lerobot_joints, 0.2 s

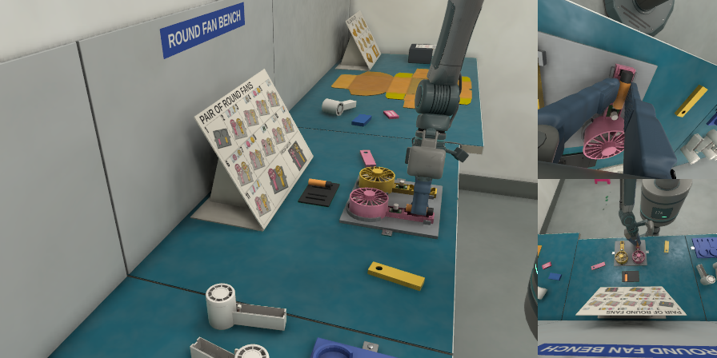R joints 30 49 121 35 25 -72, 404 -149 39, -3 30 -95, -13 94 30, 14. Torso joints 256. Base. Camera 260 798 594, 43 -77 -46, -88 -47 -3
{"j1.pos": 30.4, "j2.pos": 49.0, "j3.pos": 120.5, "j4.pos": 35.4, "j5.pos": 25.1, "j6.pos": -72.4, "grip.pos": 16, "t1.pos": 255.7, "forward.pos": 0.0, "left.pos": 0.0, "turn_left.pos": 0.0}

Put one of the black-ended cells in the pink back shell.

{"j1.pos": 30.5, "j2.pos": 49.6, "j3.pos": 120.4, "j4.pos": 36.0, "j5.pos": 24.7, "j6.pos": -73.1, "grip.pos": 10, "t1.pos": 255.7, "forward.pos": 0.1, "left.pos": 0.2, "turn_left.pos": 0.0}
